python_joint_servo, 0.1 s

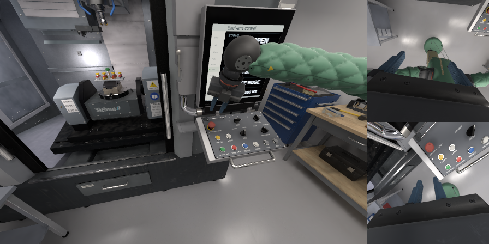R joints 108 54 -82 134 -87 91 -81, 584 -165 530, 35 7 -93, -28 -94 -18, 27. L joints 161 54 -105 112 -35 113 -116, 419 258 870, 0 0 -100, 0 -100 0, 110. Torso joints 828. Base. Head -3 33. Camera 150 -8 757, 83 -4 -55, -5 -100 0
right.servo_j([1.881, 0.943, -1.431, 2.331, -1.515, 1.593, -1.418])
right.gripper.move(0.027)
left.servo_j([2.808, 0.934, -1.839, 1.947, -0.604, 1.969, -2.021])
left.gripper.move(0.110)
torso.move(0.828)
base.move(0.000, 0.000, 0.000)
head.move(-0.052, 0.577)

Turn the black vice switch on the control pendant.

right.servo_j([1.881, 0.940, -1.431, 2.330, -1.515, 1.594, -1.417])
left.servo_j([2.807, 0.937, -1.840, 1.947, -0.606, 1.970, -2.022])
base.move(-0.004, -0.032, -0.025)
head.move(-0.054, 0.577)
